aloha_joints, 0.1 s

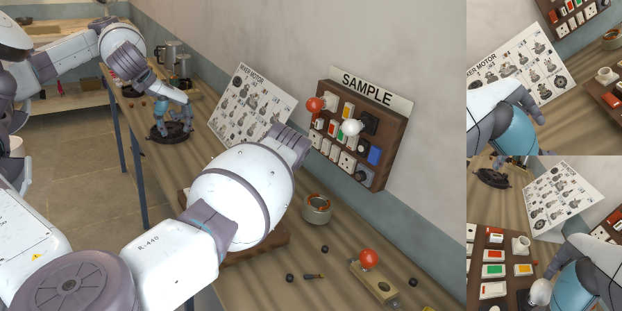R joints 143 71 -105 104 112 -56 -27, 717 -339 120, 0 0 -100, 58 82 0, 31, tips 21 23 153, 22 93 154, 9 54 93. L joints 135 38 -84 134 67 -97 94, 587 16 171, 0 0 -100, -100 -1 0, 31, tips 21 -23 153, 21 -93 155, 9 -55 93. Torso joints 303. Camera 314 -902 686, 39 74 -54, 90 -44 4
[2.357, 0.664, -1.473, 2.337, 1.165, -1.688, 1.637, 0.26, 0.021, -0.023, 0.153, 0.021, -0.093, 0.155, 0.009, -0.055, 0.093, 2.494, 1.239, -1.838, 1.821, 1.948, -0.986, -0.471, 0.26, 0.021, 0.023, 0.153, 0.022, 0.093, 0.154, 0.009, 0.054, 0.093, 0.303]

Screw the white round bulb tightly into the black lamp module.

[2.356, 0.664, -1.473, 2.336, 1.166, -1.687, 1.636, 0.26, 0.021, -0.022, 0.153, 0.021, -0.093, 0.155, 0.009, -0.055, 0.093, 2.411, 1.170, -1.757, 1.680, 2.172, -1.171, -0.928, 0.26, 0.022, 0.023, 0.153, 0.021, 0.093, 0.154, 0.009, 0.054, 0.093, 0.303]
